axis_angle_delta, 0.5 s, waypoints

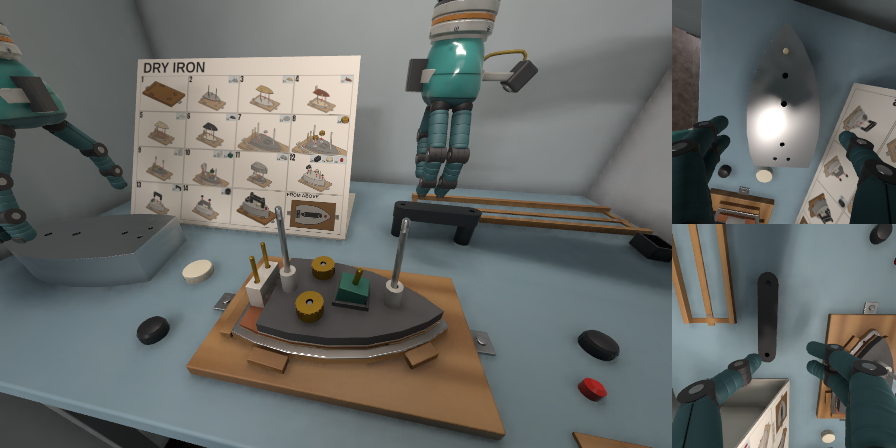R 476 -180 117, 0 1 -100, -97 25 1, 49, tips 0 -33 145, 12 32 147, -12 33 147. L 502 286 100, 0 0 -100, 99 -11 0, 121, tips 0 70 145, 12 -68 146, -12 -68 147. Base. Head -8 32. Camera 197 -12 226, 84 -12 -53, -14 -99 0

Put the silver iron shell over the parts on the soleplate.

right position: 0.0 0.0 0.0; gripper: 4.9; thumb: 0.0 0.0 0.0; index: 0.0 0.0 0.0; middle: 0.0 -0.1 0.0
left position: -0.2 0.1 -5.9; rotation: 0.20 -0.22 0.96 0.8; gripper: 12.1; thumb: 0.0 0.0 0.0; index: 0.0 -0.1 0.0; middle: 0.0 0.0 0.0
base: 0.0 0.0 0.0
head: -0.1 -0.1
